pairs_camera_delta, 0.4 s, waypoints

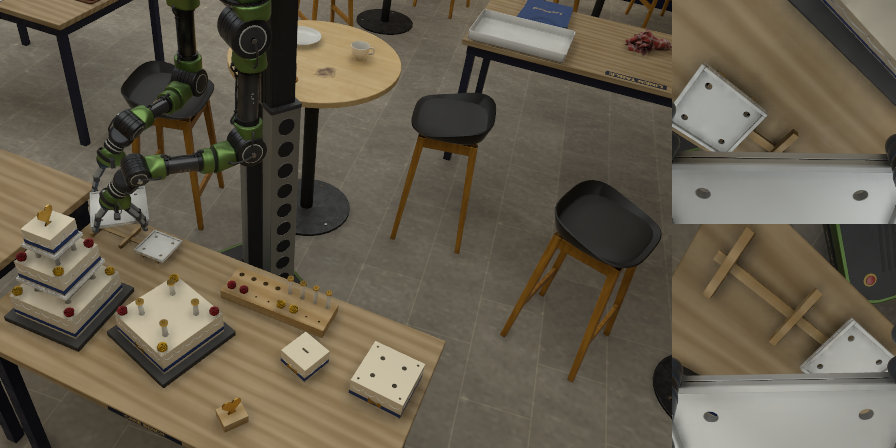R -727 -123 2140, -6 79 61, 93 -18 32, 126, tips 0 -74 146, 12 73 147, -12 73 146. L -668 8 2001, -10 70 70, -97 8 -22, 126, tips 0 74 146, 12 -73 147, -12 -74 147. Base. Camera 2293, 7 -75 -66

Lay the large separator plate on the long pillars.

R: position x=+1 y=+2 z=-4 rotation rx=-0.5 ry=+0.0 rz=-0.1 thumb thumb_x=+0 thumb_y=-1 thumb_z=-1 index index_x=+0 index_y=-1 index_z=+0 middle middle_x=+0 middle_y=+0 middle_z=+1 | L: position x=-1 y=-2 z=+2 rotation rx=+0.4 ry=+0.1 rz=+0.3 thumb thumb_x=+0 thumb_y=+0 thumb_z=+0 index index_x=+0 index_y=+0 index_z=+0 middle middle_x=+0 middle_y=+1 middle_z=+0 | base forward=+0 left=+0 turn_left=+0.3
